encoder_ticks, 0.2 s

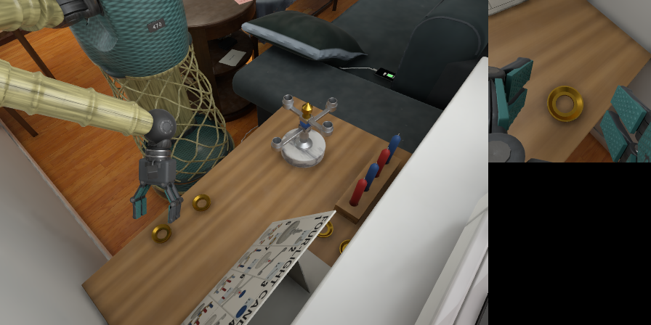R joints 119 38 31 125 50 79 144, 682 -331 86, 49 -54 -68, -74 -67 0, 84. Torso joints 579. Base. Camera 1131 -318 752, -51 32 -80, 62 78 -9
3406,2478,2399,3475,2614,2944,3683,84,579,0,0,2048

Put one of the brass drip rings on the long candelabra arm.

3395,2478,2394,3465,2610,2952,3694,84,580,0,0,2048
